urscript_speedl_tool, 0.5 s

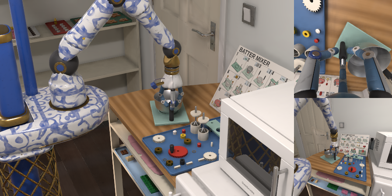R 69 866 1629, -2 100 0, -7 0 100, 24, tips 0 -21 146, 17 10 146, -17 9 146. Base. Camera 1753, -2 45 89, 100 4 0

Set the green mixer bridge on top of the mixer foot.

speedl(in_tool([0.001, 0.000, -0.032, 0.00, 0.00, 0.00]), a=5)
rq_move(207)
set_thumb([0.000, 0.000, 0.000])
set_index([0.003, 0.003, 0.001])
set_middle([0.000, 0.000, 0.000])
set_base([0.000, 0.000, 0.000])
